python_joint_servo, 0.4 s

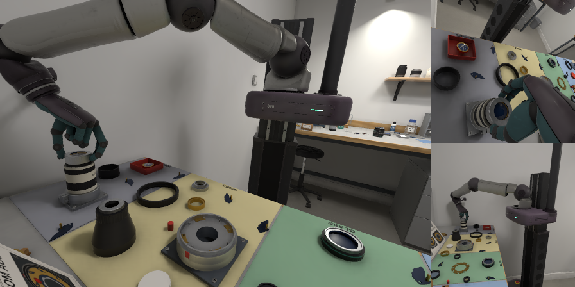R joints 36 82 -52 40 48 103 168, 401 -449 118, 6 -9 -99, -56 82 -10, 48, tips 15 13 124, 24 76 125, 6 76 125, -10 43 56, -22 42 51. Torso joints 782. Base. Camera 727 -28 281, -93 -26 -26, -28 96 6
arm.servo_j([0.632, 1.439, -0.903, 0.704, 0.839, 1.798, 2.930])
arm.gripper.move(0.048)
arm.move_thumb(0.015, 0.013, 0.124)
arm.move_index(0.024, 0.076, 0.125)
arm.move_middle(0.006, 0.076, 0.125)
arm.move_ring(-0.010, 0.043, 0.056)
arm.move_little(-0.022, 0.042, 0.051)
torso.move(0.782)
base.move(0.000, 0.000, 0.000)

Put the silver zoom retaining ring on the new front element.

arm.servo_j([0.543, 1.431, -0.939, 0.768, 0.699, 1.713, 2.570])
arm.gripper.move(0.063)
arm.move_thumb(0.014, 0.008, 0.124)
arm.move_index(0.023, 0.086, 0.125)
arm.move_middle(0.006, 0.085, 0.125)
arm.move_ring(-0.010, 0.040, 0.060)
arm.move_little(-0.021, 0.039, 0.057)
